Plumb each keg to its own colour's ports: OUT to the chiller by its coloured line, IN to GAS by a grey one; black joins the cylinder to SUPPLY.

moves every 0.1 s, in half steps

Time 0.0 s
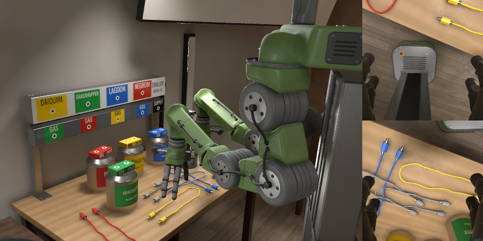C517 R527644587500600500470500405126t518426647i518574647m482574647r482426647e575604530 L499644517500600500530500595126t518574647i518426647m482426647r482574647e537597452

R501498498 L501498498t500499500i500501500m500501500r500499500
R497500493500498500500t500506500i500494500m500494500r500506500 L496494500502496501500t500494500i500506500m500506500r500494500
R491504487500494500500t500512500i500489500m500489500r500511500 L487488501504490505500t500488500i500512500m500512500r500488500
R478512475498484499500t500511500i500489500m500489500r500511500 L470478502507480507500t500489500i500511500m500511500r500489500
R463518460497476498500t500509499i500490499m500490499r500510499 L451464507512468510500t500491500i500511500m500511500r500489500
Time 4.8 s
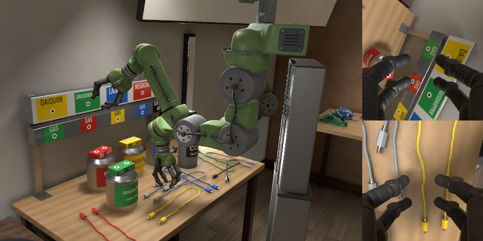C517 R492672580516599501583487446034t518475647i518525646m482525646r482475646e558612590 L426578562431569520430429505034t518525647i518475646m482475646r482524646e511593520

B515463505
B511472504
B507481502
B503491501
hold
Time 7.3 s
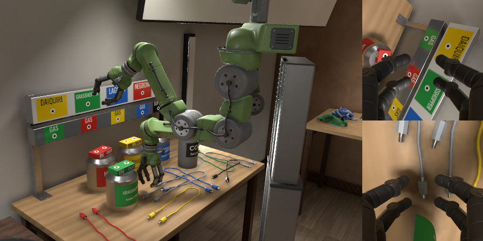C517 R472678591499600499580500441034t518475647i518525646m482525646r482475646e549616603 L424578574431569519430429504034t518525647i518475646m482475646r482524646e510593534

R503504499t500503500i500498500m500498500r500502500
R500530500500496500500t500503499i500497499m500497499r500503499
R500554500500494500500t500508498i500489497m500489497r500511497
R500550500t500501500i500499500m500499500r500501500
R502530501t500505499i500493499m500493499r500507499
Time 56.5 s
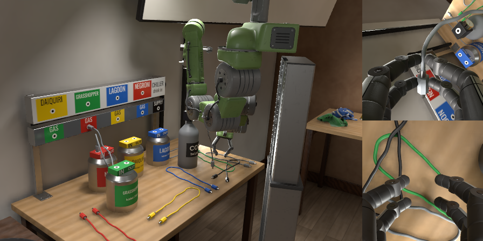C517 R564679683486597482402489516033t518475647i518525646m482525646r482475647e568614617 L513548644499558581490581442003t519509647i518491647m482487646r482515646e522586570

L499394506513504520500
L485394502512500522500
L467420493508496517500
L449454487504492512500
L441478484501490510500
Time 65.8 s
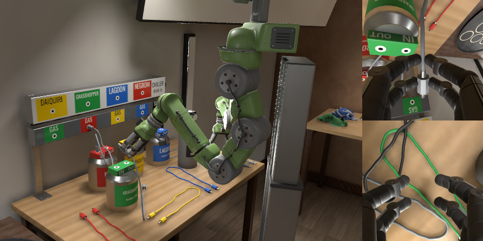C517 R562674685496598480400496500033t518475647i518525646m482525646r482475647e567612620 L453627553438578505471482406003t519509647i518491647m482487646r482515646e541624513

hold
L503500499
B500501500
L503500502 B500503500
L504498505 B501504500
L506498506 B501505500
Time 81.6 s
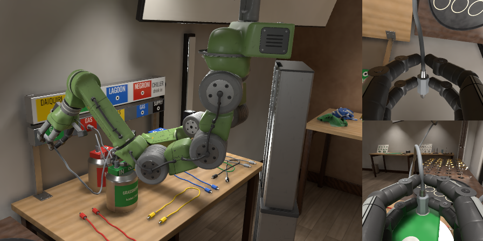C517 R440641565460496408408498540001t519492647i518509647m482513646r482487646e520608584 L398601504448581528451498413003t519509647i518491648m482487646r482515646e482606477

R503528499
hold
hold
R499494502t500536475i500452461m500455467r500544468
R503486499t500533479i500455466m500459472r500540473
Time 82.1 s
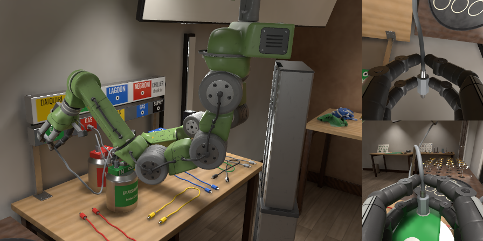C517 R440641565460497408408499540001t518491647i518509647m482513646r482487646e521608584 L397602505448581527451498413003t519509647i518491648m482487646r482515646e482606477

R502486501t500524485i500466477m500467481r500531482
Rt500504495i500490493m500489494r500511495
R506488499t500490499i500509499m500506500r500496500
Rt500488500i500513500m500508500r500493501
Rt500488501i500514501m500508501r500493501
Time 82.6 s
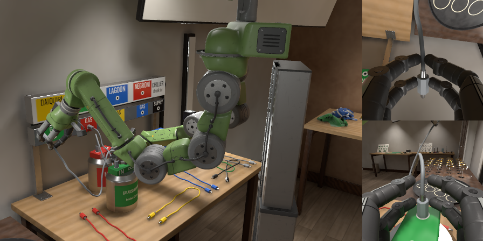C517 R440639565460497408408499540020t518481646i518517646m482519646r482481646e522607583 L397601505448581527451498413003t519509647i518491648m482487646r482515646e482606477

Rt500496501i500507501m500504501
Ri500501500m500501500r500499500
hold
hold
Rr500501500
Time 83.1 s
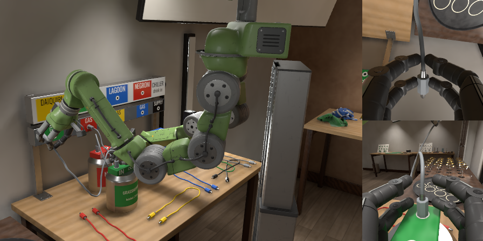C517 R440639565460497408408499540026t518479647i518521647m482521646r482479647e522607583 L397602505448581527451498413003t519509647i518490648m482487646r482515646e482606477

hold
hold
hold
hold
R500500500
hold
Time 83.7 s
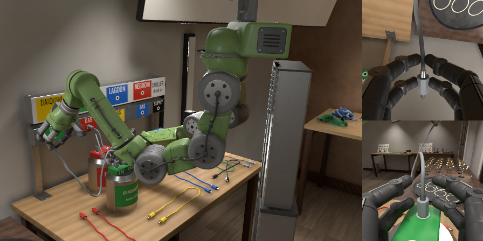C517 R440639565460497408408499540025t518479647i518521647m482521646r482480647e522607583 L397601505448581527451498413003t519509647i518490648m482487646r482515646e482606477

hold
hold
R508498510t500496500i500504500m500504500r500495500 L504498498497500501500
R513492525 L504498493494498501500
R521480546 L505496489489496503500
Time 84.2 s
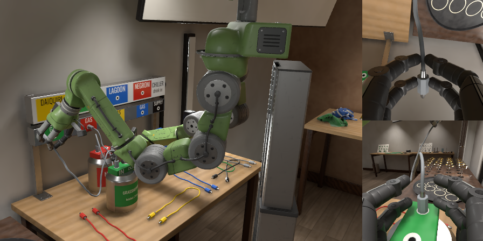C517 R442638569460497408408499540032t518476647i518524647m482524646r482476647e522607584 L397601504447581524452495412003t519509647i518490648m482487646r482515646e482606477

R529468563 L505492484483494504500
R538460578502500501500i500501500m500501500 L509488482480492506500
R542456583506498501500 L511486479477490507500
R536458567525496509500 L513482475475490506500
R527460543545496514500 L514480474476490504500
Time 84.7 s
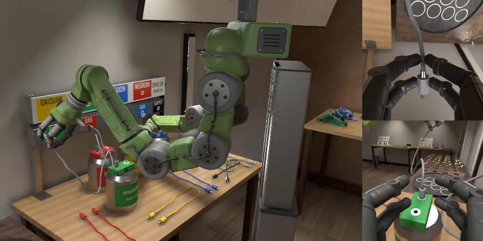C517 R450629588461507408408490538034t518475647i518525647m482525647r482475647e524600591 L399598498442581504460475412003t519509647i518490648m482487646r482515646e485604480

R521456520559496516500 L514482474478492505500
R515452507561496515500e525486471 L513482475482492505500
R512454496560494514500e523494467 L511486483489494503500
R511458486558494513500e521498463 L506490490492496502500
R510474476552492507500e519504462 L503496495e500498504
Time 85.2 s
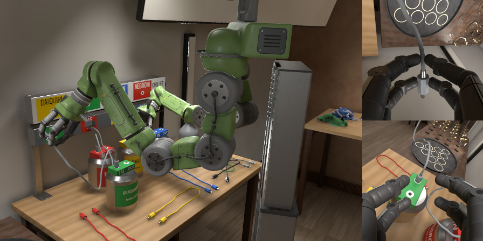C517 R454619589460550423410461521034t518475647i518525647m482525647r482475647e531597583 L401595494440579491465463414003t519509647i518490648m482487646r482515646e487602482

R507490469546492503500
R505500473532492501500
R506504480519494500500
R505502489508498498500
hold
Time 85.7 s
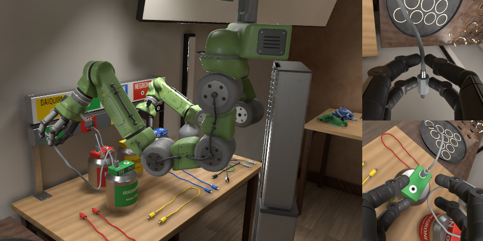C517 R455619584464566434410458508034t518475647i518525647m482525647r482475647e534599577 L401594494440579490465463414003t519509647i518490648m482487646r482515646e487602482

hold
hold
B502496496
B506486484
B512471468
B517459454
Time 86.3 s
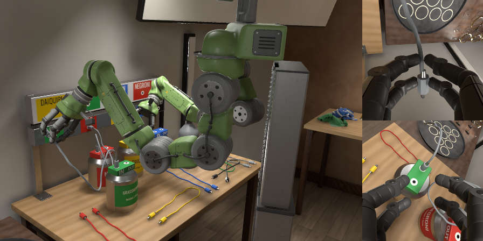C517 R457618592461566436410458512034t518475647i518525647m482525647r482475647e536599584 L400595504439579494461464415003t519509647i518490648m482487646r482515646e485602492

B520452446
B520451445
L503498502 B518457453
R506494487502498501500 B513469466
B506485482
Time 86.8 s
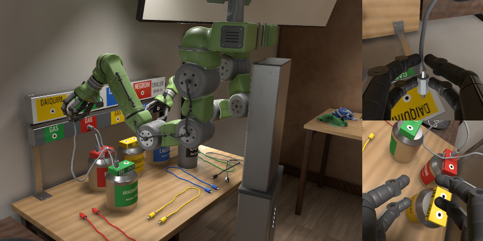C517 R469620637451565442413459528034t518475647i518525647m482525647r482475647e546598611 L398595560439579502448462424003t519509647i518490648m482487646r482515646e480602529

hold
hold
hold
hold
hold
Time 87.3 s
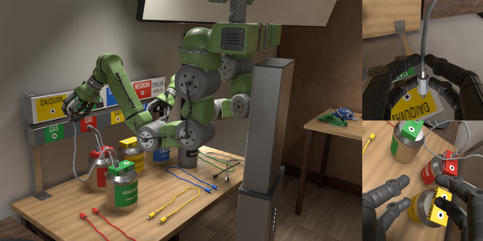C517 R471619635450566444414458528034t518475647i518525647m482525647r482475647e547599612 L398594559439579505446464424003t519509647i518490648m482487646r482515646e479602530

hold
hold
hold
hold
hold
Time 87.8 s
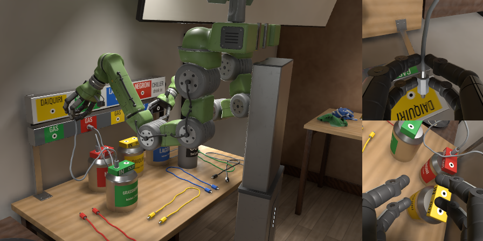C517 R472619638450565444414458528034t518475647i518525647m482525647r482475647e547598612 L399594562439579505446463424003t519509647i518490648m482487646r482515646e480602531

hold
hold
hold
hold
L497502505499500497500
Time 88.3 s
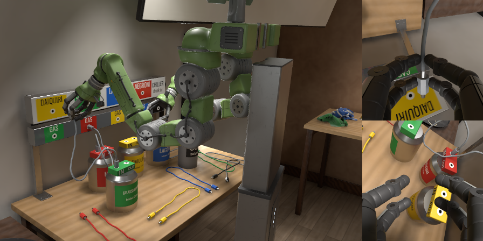C517 R472619638450565443414458528034t518475647i518525647m482525647r482475647e547598612 L398595562439579504446463424003t519509647i518490648m482487646r482515646e479602531

L489508514498498492500
L473518532496496483500
L464528550493494474500
L462544561487492464500
L466562561482490458500
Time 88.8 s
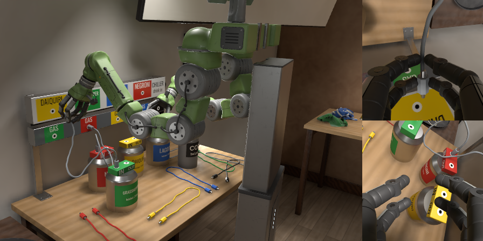C517 R472619637450566444414458528034t518475647i518525647m482525647r482475647e547599612 L392600570452588498444468424003t519509647i518490648m482487646r482515646e469592539

L475574548481492459500
L480580532482494468500
L482578514490498482500
L483570501
L487552494503500499500
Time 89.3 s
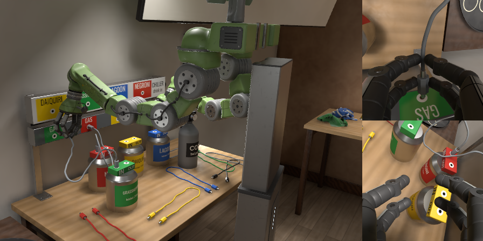C517 R472619638450565444414458528034t518475647i518525647m482525647r482475647e547598612 L385622580480596482440474425003t519509647i518490648m482487646r482515646e458586548

L492532495
hold
L501504498
hold
hold
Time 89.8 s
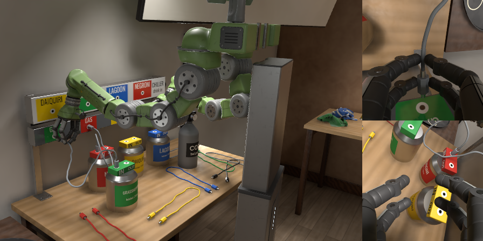C517 R472619638450565444414458528034t518475647i518525647m482525647r482475647e547598612 L384627579480597484440475424003t519509647i518490648m482487646r482515646e458588547

hold
hold
hold
hold
hold
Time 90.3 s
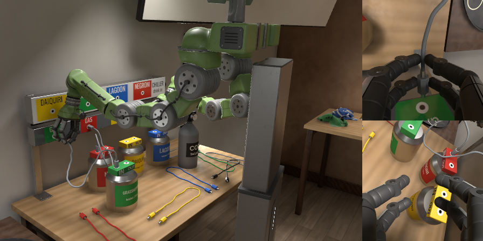C517 R472619638450565444414458528034t518475647i518525647m482525647r482475647e547598612 L384627579480597484440475424003t519509647i518490648m482487646r482515646e458588547

L496496502500502500500t500473484i500538474m500534480r500466480
L491494506498504499500t500462473i500550456m500546463r500453464
L487494509t500462471i500551453m500547461r500452462
L489496510
L490496508m500547462
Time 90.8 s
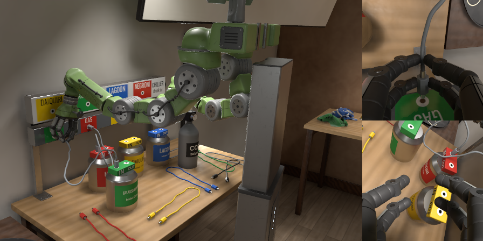C517 R472619638450565444414458528034t518475647i518525647m482525647r482475647e547598612 L381626582480597483438474426002t519508646i518490647m482488645r482514645e455585549

L491498506
R504496498 L491498506
L491498506
L492498505
L494498506
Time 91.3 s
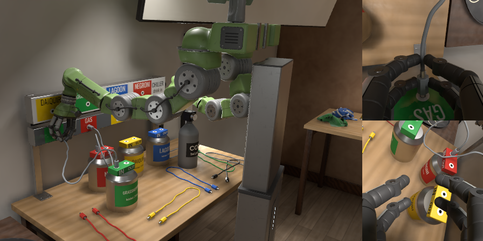C517 R472619637450565444414458528034t518475647i518525647m482525647r482475647e547598612 L379626583480597483438474426002t519508646i518490647m482488645r482514645e453582551

Lr500453463
L496498502
Lt500463472
hold
R501500498
L492496505
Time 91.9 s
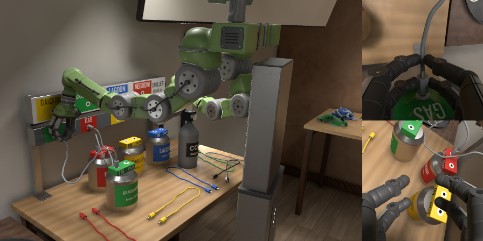C517 R472619637450565444414458528034t518475647i518525647m482525647r482475647e547598612 L378626584480597483438474426002t519508646i518490647m482488645r482514645e453581551

L486496510
L485494512
L485494512501502503500
L485496512
L486494510
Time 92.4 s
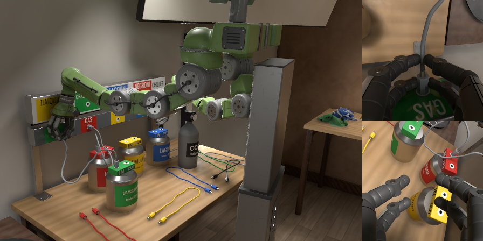C517 R472619637450565444414458528034t518475647i518525647m482525647r482475647e547598612 L377626585480597483438474426002t519508646i518490647m482488645r482514645e451578552

L485494512
L483496513
L482496514
L480496516
hold
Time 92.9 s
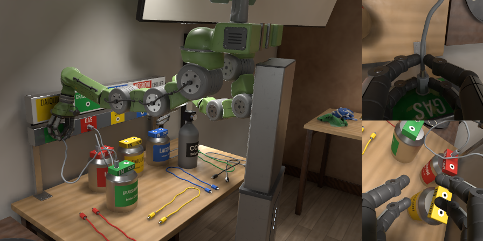C517 R473618636449565444414458528034t518475647i518525647m482525647r482475647e547598612 L376626585481597483438474426002t519508646i518490647m482488645r482514645e450576553

hold
hold
L493502507500500500500t500467477i500547462m500543469r500458471
L493496507501502503500t500472483i500542471m500537477r500464479
Lt500475485i500538475m500533481r500468482
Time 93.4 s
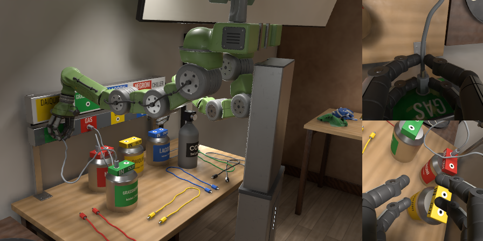C517 R472619637450565444414458528034t518475647i518525647m482525647r482475647e547598612 L376626585481597483438474426002t519508646i518490647m482488645r482514645e450577553

Lt500477487i500535478m500530484r500471485
Lt500478489i500532481m500527486r500473487
Lt500479489i500531482m500526486r500475487
L494496510t500480490i500529484m500524488r500476489
L500496504t500481490i500528484r500477489
L506498499t500482491i500527485m500523489r500477490
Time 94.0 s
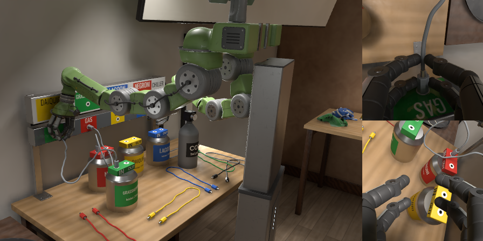C517 R472619637450565444414458528034t518475647i518525647m482525647r482475647e547598612 L377626585480596483438474426003t519509647i518490648m482487646r482515646e451578553

Lt500488494i500519490m500516493r500484493
Lt500501498i500503496m500503498r500496498
Lt500510500i500491499m500493501r500504501
Lt500512501i500488500m500492501r500505501
Lt500510501i500488501m500492501r500505501
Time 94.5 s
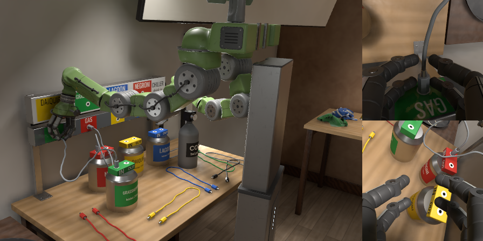C517 R472619638450565444414458528034t518475647i518525647m482525647r482475647e547598612 L377626585479596483438474426017t519517647i518484646m482483646r482519647e452580552

L504498498t500504500i500495500m500496500
Li500499500m500499500r500501500
Lt500499500
Lr500499500
hold
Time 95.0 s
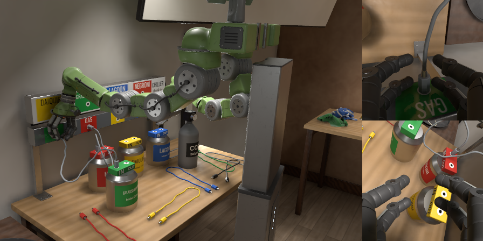C517 R472619638450565444414458528034t518475647i518525647m482525647r482475647e547598612 L377626585479596483438474426026t519521647i518479647m482479647r482521647e452580552

hold
hold
hold
hold
L503498495
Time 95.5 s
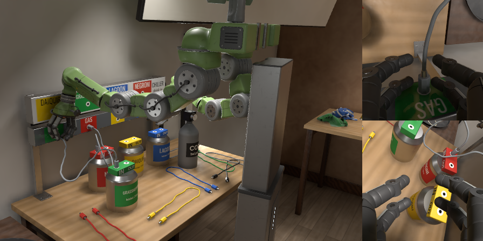C517 R472619638450565443414458528034t518475647i518525647m482525647r482475647e547598612 L377626585479596483438474426025t519520647i518479647m482479647r482521647e452580552

hold
hold
hold
R503492507501504503500 L506486499t500505500i500496500m500496500r500505500
R506484520502508504500e500506507 L513472499
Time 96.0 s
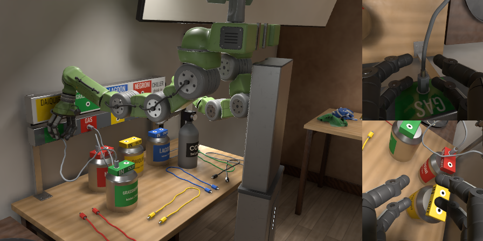C517 R472618639448565445415457530034t518475647i518525647m482525647r482475647e547598612 L378624585479596483438474426030t519523647i518478647m482477647r482523647e452580552

R513472543505514508500e499510516 L525452494
R517462563507520511500 L537438490t500501500r500501500
R525452577508524514500 L549434486504504509500i500499500
R532448588508526514500 L557440484508508521500
R533450594506528513500 L556446486513510532500
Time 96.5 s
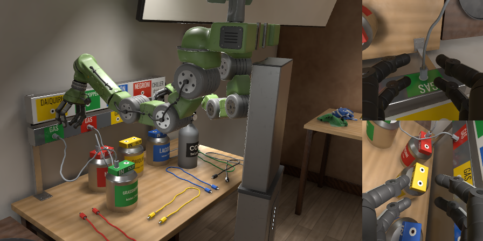C517 R476609657433562458426448541034t518475647i518525647m482525647r482475647e548598617 L387610583471595487438471427034t519525647i518475647m482475647r482525647e461584549

R531454597503528511500 L551446487518512539500
R528470602496526510500 L553442479518512542500
R527486604491524506500 L560436472518510542500
R527500597487522506500 L562436466516508538500
R525504584486520503500 L557442465513506532500
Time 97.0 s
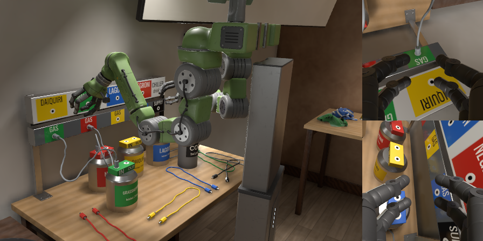C517 R484602687420554472442446561034t518475647i518525647m482525647r482475647e550595632 L402592577435576508444460427034t519525647i518475647m482475647r482525647e480601539

R520504558489514503500 L541458472509504520500
R512502534494510501500 L524474480505502510500
R504502512 L510488488
R500498500500502500500
hold
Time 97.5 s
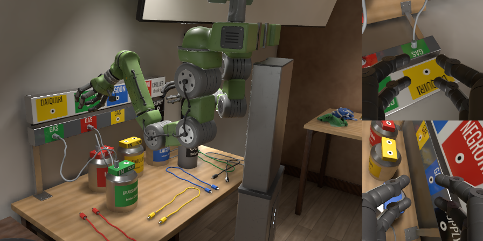C517 R486603694418552474446448566034t518475647i518525647m482525647r482475647e551593637 L407587575430571511446459427034t519525647i518475647m482475647r482525647e485604535

hold
hold
hold
hold
R499498494
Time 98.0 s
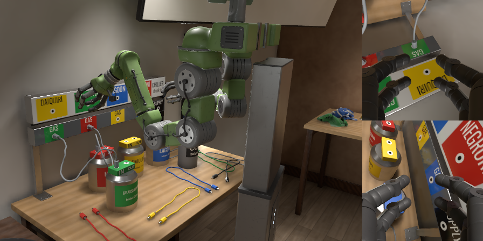C517 R486603694418552474446448567034t518475647i518525647m482525647r482475647e551593637 L407587575430571511446458427034t519525647i518475647m482475647r482525647e485604535

hold
hold
hold
hold
B499498501
B496491501
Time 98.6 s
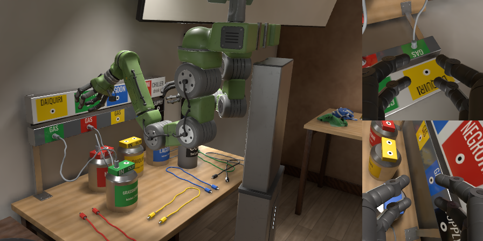C517 R486603693419552474446448566034t518475647i518525647m482525647r482475647e551593637 L407587575430571511446459427034t519525647i518475647m482475647r482525647e485604535

B492480501
B488470500
B484461501
B482454501
B480448501
